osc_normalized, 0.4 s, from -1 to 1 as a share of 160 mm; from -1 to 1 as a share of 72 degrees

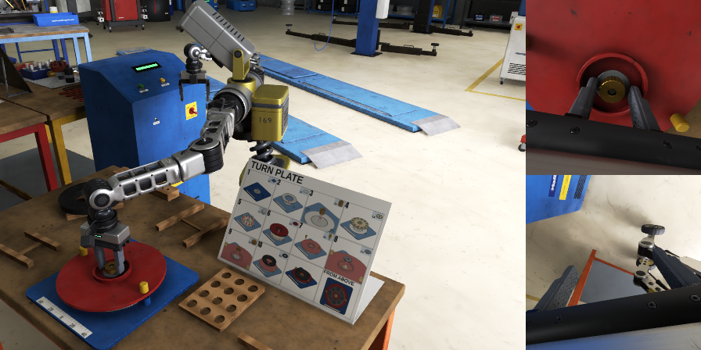R 341 -322 182, 1 0 -100, -97 -26 0, 104. L 199 730 66, 0 0 -100, 99 -13 0, 44. Base. Camera -359 1551 793, 18 -87 -45, -98 -21 1

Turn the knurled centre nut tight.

[0.000, 0.000, 0.000, 0.000, 0.000, 0.000, -0.90, -0.006, -0.001, 0.001, 0.000, 0.000, 0.643, 0.21, 0.000, 0.000, 0.000]
